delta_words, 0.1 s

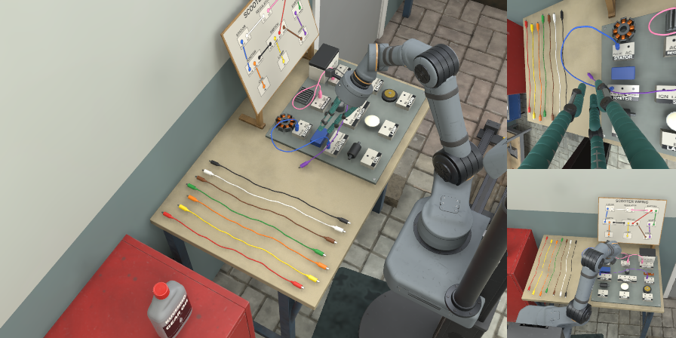R 134 1499 1212, -48 87 -12, -14 6 99, 24. Base. Camera 1653, -5 82 57, 100 6 0

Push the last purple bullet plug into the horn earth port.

R left 13 down 48 near 13 tipnear 8 cw 11 tipright 2 B500500500
